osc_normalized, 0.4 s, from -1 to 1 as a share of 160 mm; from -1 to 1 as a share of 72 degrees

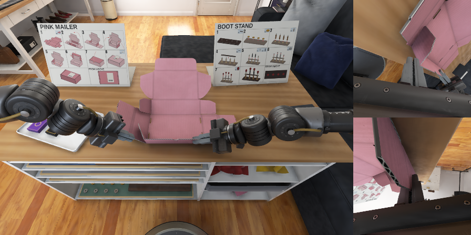R 454 -74 55, 20 79 -58, -95 0 -32, 3. L 448 166 84, 24 -53 -82, 41 -71 58, 1. Base. Head 0 50. Camera 126 0 578, 64 0 -77, 0 -100 0

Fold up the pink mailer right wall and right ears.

[0.000, 0.000, 0.000, 0.000, 0.000, 0.000, 1.00, -0.055, -0.166, 0.198, -0.071, 0.207, 0.365, 0.35, 0.000, 0.000, 0.000, 0.000, 0.000]
